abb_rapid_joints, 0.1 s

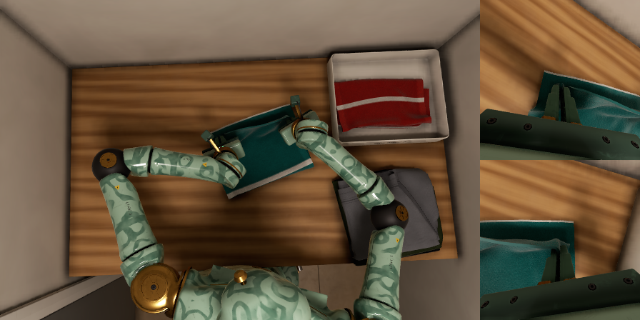R joints 81 10 -71 80 82 -95 -135, 627 23 883, 34 23 -91, 72 -69 10, 3. L joints 91 45 -95 126 85 -120 -20, 516 218 880, 48 27 -83, 59 -81 8, 6. Torso joints 261. Base. Camera 318 103 2025, 13 4 -99, 25 -97 0
T_ROB_R: MoveAbsJ [80.7,10.1,-71.2,79.9,82.3,-94.5,-134.7], vmax, fine, tool0;
T_ROB_R: g_MoveTo 2.9;
T_ROB_L: MoveAbsJ [90.9,44.6,-95.3,126.1,85.3,-120.0,-19.6], vmax, fine, tool0;
T_ROB_L: g_MoveTo 5.5;
Set_torso [261.4];
Set_base [0.0,0.0,0.0];

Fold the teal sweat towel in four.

T_ROB_R: MoveAbsJ [79.1,8.2,-71.4,75.4,78.9,-90.5,-138.9], vmax, fine, tool0;
T_ROB_R: g_MoveTo 0.0;
T_ROB_L: MoveAbsJ [87.4,44.5,-96.1,123.4,78.4,-117.9,-20.7], vmax, fine, tool0;
T_ROB_L: g_MoveTo 7.0;
